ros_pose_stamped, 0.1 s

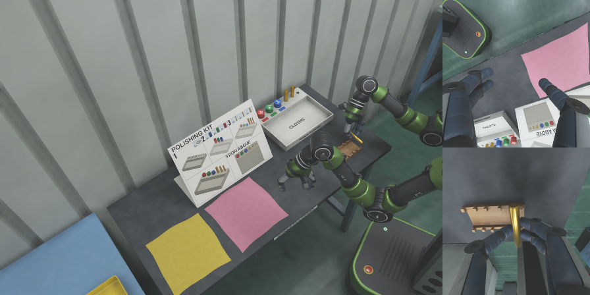R 452 -103 939, -18 9 -98, -33 -94 -3, 8, tips 0 -13 145, 12 12 147, -12 12 147. L 525 342 1061, 0 0 -100, 77 64 0, 76, tips 0 47 146, 12 -46 147, -12 -46 147. Base. Camera 252 1104 2321, 38 -49 -78, -84 -53 -8
right_pose: {position: {x: 0.4524, y: -0.1029, z: 0.9388}, orientation: {x: -0.982, y: 0.164, z: 0.094, w: 0.030}}
right_gripper: {position: 0.0078}
right_thumb: {thumb_x: 0.0000, thumb_y: -0.0127, thumb_z: 0.1450}
right_index: {index_x: 0.0115, index_y: 0.0119, index_z: 0.1466}
right_middle: {middle_x: -0.0115, middle_y: 0.0125, middle_z: 0.1465}
left_pose: {position: {x: 0.5249, y: 0.3416, z: 1.0615}, orientation: {x: -0.425, y: -0.905, z: 0.000, w: 0.001}}
left_gripper: {position: 0.0757}
left_thumb: {thumb_x: 0.0000, thumb_y: 0.0472, thumb_z: 0.1456}
left_index: {index_x: 0.0115, index_y: -0.0456, index_z: 0.1466}
left_middle: {middle_x: -0.0115, middle_y: -0.0456, middle_z: 0.1466}
base: {forward: 0.0000, left: 0.0000, turn_left: 0.000}

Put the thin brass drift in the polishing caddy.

right_pose: {position: {x: 0.4998, y: -0.1266, z: 0.9848}, orientation: {x: -0.992, y: 0.115, z: -0.033, w: 0.045}}
right_gripper: {position: 0.0000}
right_thumb: {thumb_x: 0.0000, thumb_y: 0.0034, thumb_z: 0.1378}
right_index: {index_x: 0.0115, index_y: -0.0009, index_z: 0.1408}
right_middle: {middle_x: -0.0115, middle_y: -0.0004, middle_z: 0.1415}
left_pose: {position: {x: 0.5247, y: 0.3417, z: 1.0615}, orientation: {x: -0.425, y: -0.905, z: 0.000, w: 0.001}}
left_gripper: {position: 0.0760}
left_thumb: {thumb_x: 0.0000, thumb_y: 0.0474, thumb_z: 0.1456}
left_index: {index_x: 0.0115, index_y: -0.0457, index_z: 0.1468}
left_middle: {middle_x: -0.0115, middle_y: -0.0457, middle_z: 0.1468}
base: {forward: 0.0002, left: 0.0001, turn_left: 0.000}
